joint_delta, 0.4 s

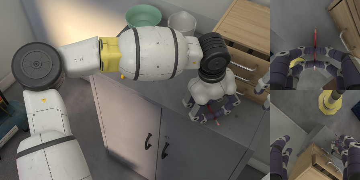R joints 132 17 -104 79 -51 97 122, 661 -85 249, 0 0 -100, -46 89 0, 202, tips 29 -117 235, 29 116 235, -29 116 235, -29 -116 235. L joints -57 147 70 105 -66 73 10, 667 146 30, 10 -15 -98, 55 -82 17, 0, tips 29 12 210, 29 -12 211, -29 -13 211, -29 11 211. Torso joints 463. Camera 1 220 985, 57 19 -80, 29 -96 -2

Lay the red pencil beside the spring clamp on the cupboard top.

R500500500499500501499500i500500500m500500500r500500500 L505450512482512558364500t500497498i500508495m500508495r500491495 T499
